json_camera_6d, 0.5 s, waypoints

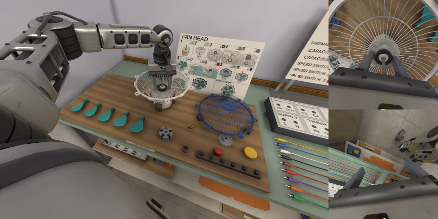R 398 247 68, 0 68 73, -96 22 -20, 110. L -8 -108 575, 0 68 73, -100 4 -4, 55. Base. Head 32 47. Camera 476, 0 -68 -73
{"right": {"position": [0.398, 0.247, 0.068], "rotation": [0.294, 0.699, -0.652, -0.956, 0.218, -0.197], "gripper": 0.110}, "left": {"position": [-0.008, -0.108, 0.575], "rotation": [0.054, 0.732, -0.679, -0.999, 0.041, -0.036], "gripper": 0.055}, "base": [0.000, 0.000, 0.000], "head": [0.561, 0.819]}

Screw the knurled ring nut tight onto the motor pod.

{"right": {"position": [0.398, 0.246, 0.069], "rotation": [0.294, 0.699, -0.652, -0.956, 0.218, -0.197], "gripper": 0.110}, "left": {"position": [-0.008, -0.108, 0.575], "rotation": [0.925, 0.275, -0.262, -0.379, 0.674, -0.634], "gripper": 0.055}, "base": [0.000, 0.000, 0.000], "head": [0.561, 0.819]}
